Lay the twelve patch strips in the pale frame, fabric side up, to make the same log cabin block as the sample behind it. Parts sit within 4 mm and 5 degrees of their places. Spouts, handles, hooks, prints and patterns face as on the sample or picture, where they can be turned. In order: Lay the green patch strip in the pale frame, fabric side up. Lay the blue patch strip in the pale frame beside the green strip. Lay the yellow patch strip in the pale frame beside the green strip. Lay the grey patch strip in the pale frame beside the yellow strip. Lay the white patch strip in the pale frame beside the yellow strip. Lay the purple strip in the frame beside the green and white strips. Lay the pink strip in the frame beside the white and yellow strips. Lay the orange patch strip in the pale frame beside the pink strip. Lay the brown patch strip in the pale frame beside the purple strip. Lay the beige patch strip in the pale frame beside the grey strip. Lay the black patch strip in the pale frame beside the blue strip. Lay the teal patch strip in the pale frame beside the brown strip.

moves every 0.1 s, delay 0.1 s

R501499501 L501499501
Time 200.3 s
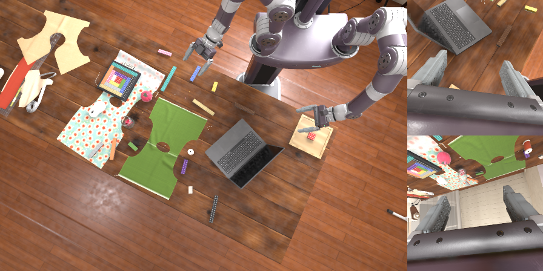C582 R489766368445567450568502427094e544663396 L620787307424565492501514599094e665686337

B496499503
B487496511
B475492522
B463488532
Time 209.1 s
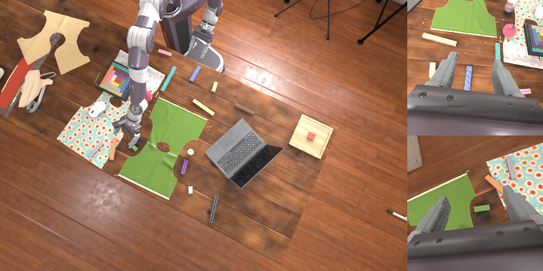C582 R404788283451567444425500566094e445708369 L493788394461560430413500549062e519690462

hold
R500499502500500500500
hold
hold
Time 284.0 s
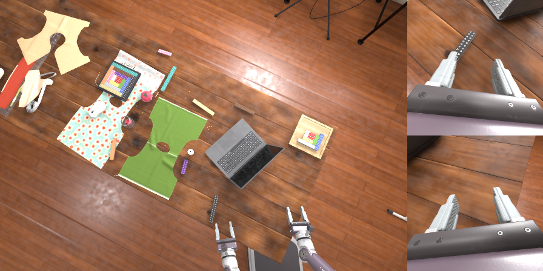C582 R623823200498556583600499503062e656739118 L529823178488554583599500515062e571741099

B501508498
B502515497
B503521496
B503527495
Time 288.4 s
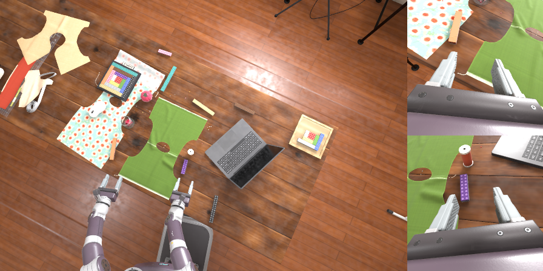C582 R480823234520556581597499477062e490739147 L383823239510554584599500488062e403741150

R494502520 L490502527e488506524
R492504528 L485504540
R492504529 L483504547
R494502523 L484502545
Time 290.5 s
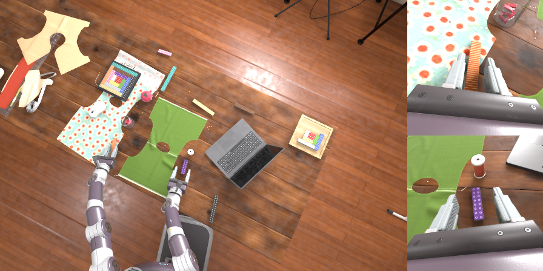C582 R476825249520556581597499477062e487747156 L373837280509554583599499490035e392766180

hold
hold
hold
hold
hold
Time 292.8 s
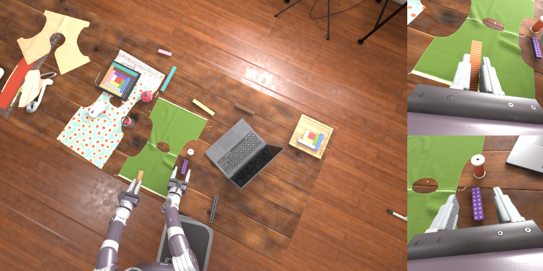C582 R476825249520556581597499477062e487747156 L419821230523553581596500472020e416733145

L523503476499505500500
L516503484499504500500
L509502492
hold
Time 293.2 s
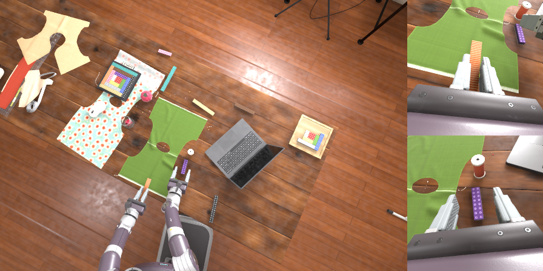C582 R476825249520556581597499477062e487747156 L426823223528554579594500467020e417731144

L501499498
Le493489527
hold
R501500500500500500473
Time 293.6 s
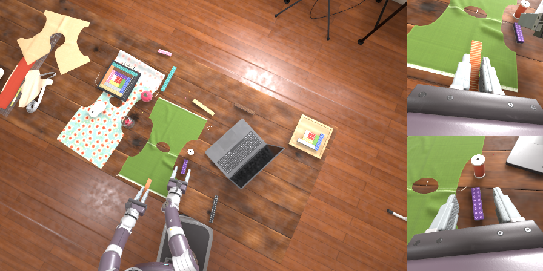C582 R476825249520556581597499477062e487747156 L426823223528554579594500467020e417731145

R501508504
R501516507
R502520509
R503520510
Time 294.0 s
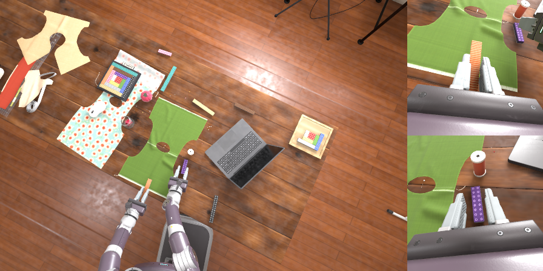C582 R476831253520556580597499477035e486753159 L426823223528554579594500467020e417731145

R503516507
R502510504
R501504501
R501501500
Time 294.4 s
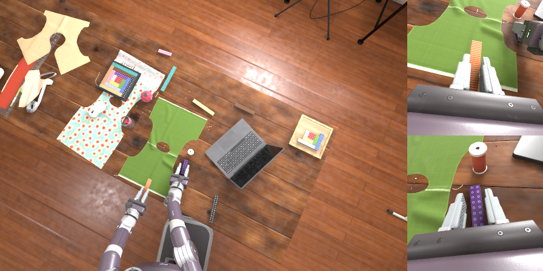C582 R477836255520556580597499477035e486759161 L426823223528554579594500467020e417731145

hold
R501499499500500500465
hold
hold
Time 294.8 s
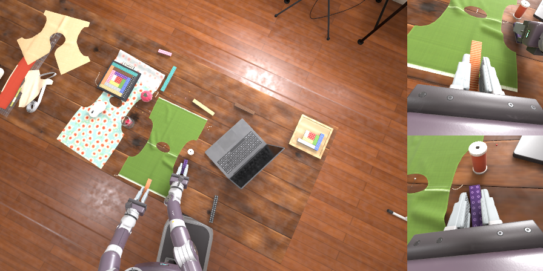C582 R477837255520556580597499477020e486759161 L426823223528554579594500467020e417731145

hold
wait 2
R498485498500499501500e500501500 L489499497501497500500e495497505
R494472497499496501500e502496493 L476499495501493500500e490495507
R485468495498489501500 L463499492500489500500
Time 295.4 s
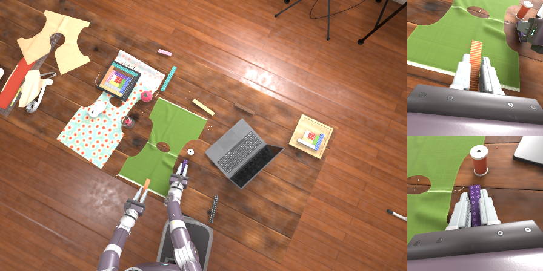C582 R475831255518556581598499479020e488757158 L421823222524554581596500471020e415730146

R478474493496484501500 L455499491500487500500
R474482492495482500500 L451498491500486500500
R473488492496481500500 L451499491500485501500
R472493492496480501500 L456499492500486501500
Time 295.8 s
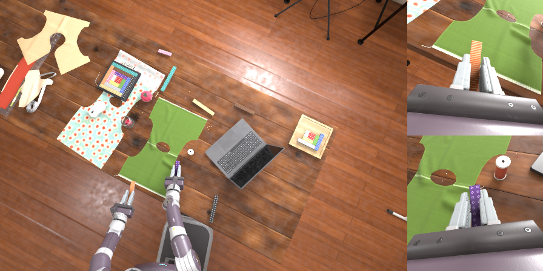C582 R464823252497561579600498504020e489748155 L400823218508554584600499491020e409729144

R472496491497480501500 L463499492500488500500
R472498491498480500500 L472499494500491500500
R472498491498480500500 L481499496500494501500
R472499490498480501500 L490499497
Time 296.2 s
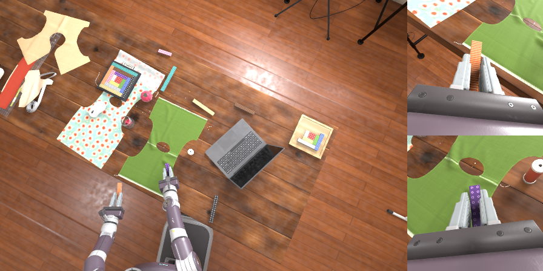C582 R453822249478563574595499530020e490747154 L388823216498554584600499503020e406729143

R473499490500481501500
R472500490501480501500
R472500489501480501500 L501498499
R472501489501480502500
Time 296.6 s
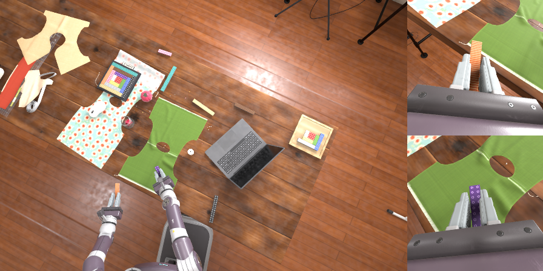C582 R441822246458564565583499556020e491750154 L387823216496554584600500505020e406730143

R472502490502480503500
R472504489502480503500
R473504489502481504500
R476505490502482504500
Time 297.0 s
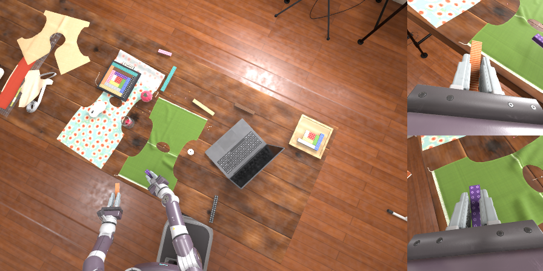C582 R428823241437560550561499579020e490760155 L387823216496554584600500505020e406729143

R478506491502484504500
R484507493502488503500
R489507495501492502500
R495503497
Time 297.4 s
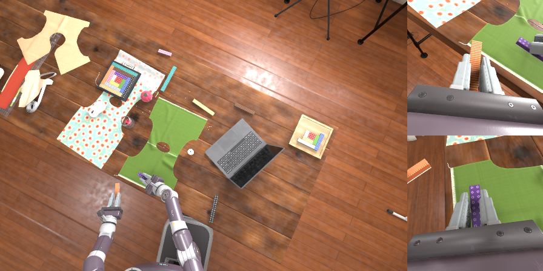C582 R420827239427556538546499589020e489768158 L387823216496554584600500505020e406729143

R499500498
hold
hold
hold
B500496501
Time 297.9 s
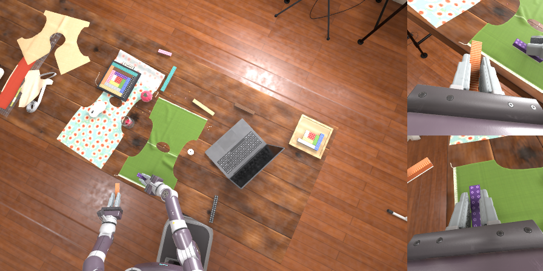C582 R419827239426556538545499589020e489769158 L387823216496554584600500505020e406729143

B499490502
B498482503
B497475504
B496468505
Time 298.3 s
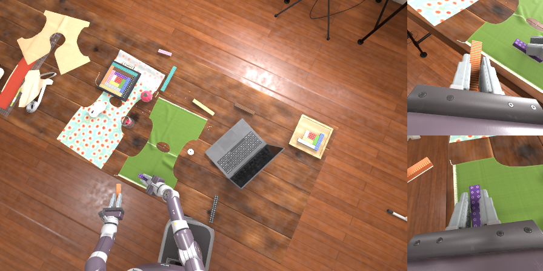C582 R422827238426556537545499589020e492768157 L390823215496554584600500505020e410729141

B495462507
B495456508
B495451509
B494445510
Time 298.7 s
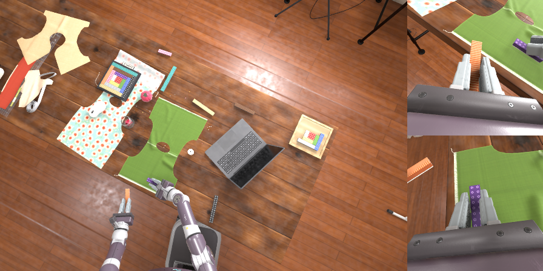C582 R435827231425556536543499590020e507768153 L403823208494554584600500507020e424729135

B493440510
B493436511
B493434511
B493432512
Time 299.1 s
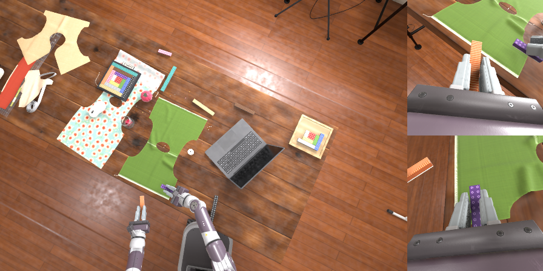C582 R459827221424556533540499592020e536768145 L428823196491554584599500511020e454729123

B493430512
B493428513
B492428513
B492430512
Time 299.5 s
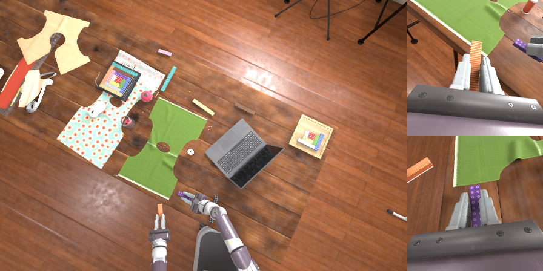C582 R483827212423556530536499593020e564769138 L453823186488554584599500514020e483729114

B492432512
B493433512
B493436511
B494441510
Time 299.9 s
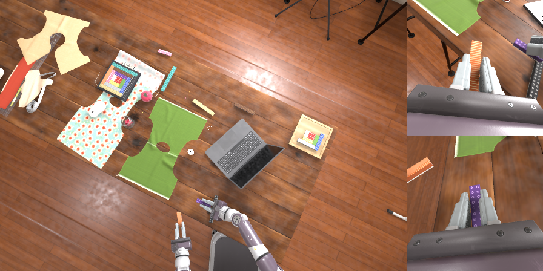C582 R508827203422556527533499594020e590769133 L478823176485554583598500518020e510730106

B494445510
B495450509
B495455508
B495461507
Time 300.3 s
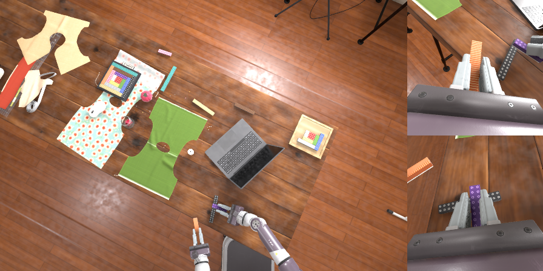C582 R527827198421556525530499595020e611769130 L499823170482554583598500521020e531730100

B496468506
B497475504
B498481503
B499489502
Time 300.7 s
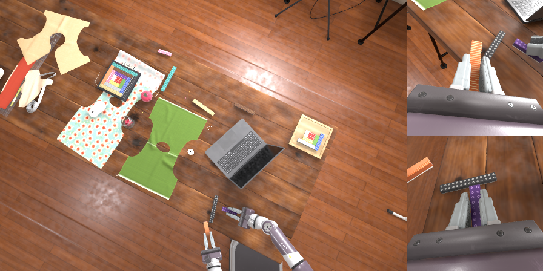C582 R538827195421556524529499596020e619769128 L509823166481554582597500522020e541730098

B500495501
B501496503
B501492508
B502485513
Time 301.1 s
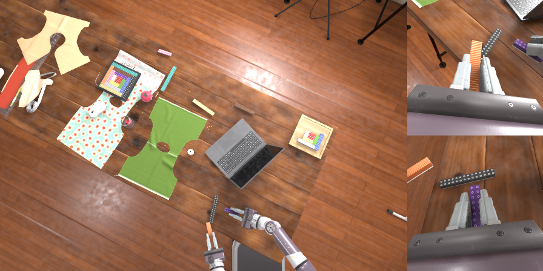C582 R539827194421556523528499596020e623769128 L511823165481554582597500523020e545730097

B504479518
B505473523
B506467528
B507462532
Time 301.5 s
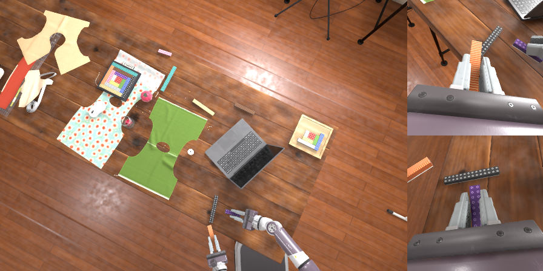C582 R541827191420556519523499597020e628768130 L515823161476554581596500528020e551729095

B509457537
B510452541
B510447545
B511444548
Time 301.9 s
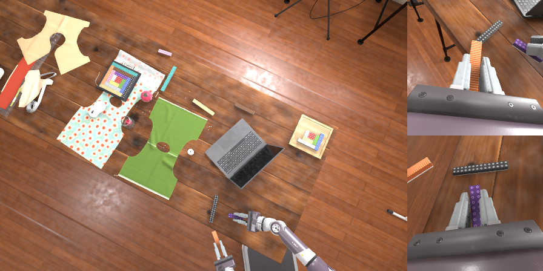C582 R545827187418556510512499599020e638769135 L522823154468554578592500538020e566729092

B512441550
B513438553
B514434557
B515432558
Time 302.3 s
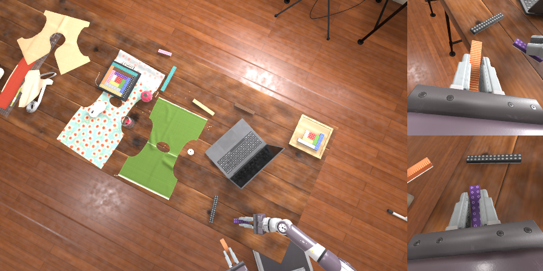C582 R553827180417556498497499600020e652769143 L535823145456554572586500552020e587729090

B516430560
R502499500500499501500 B516429561
B516428562
B515429561
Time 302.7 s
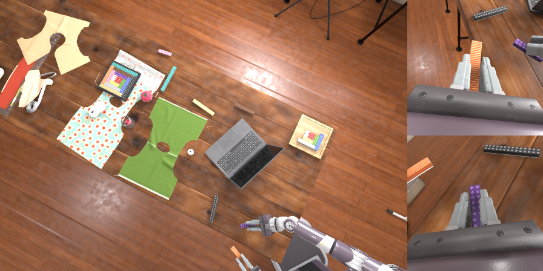C582 R564827175419556480476499597020e670769160 L553823136443554562573500568020e618729093

B516428562
R501499500 B516429562
B515432559
B514432558
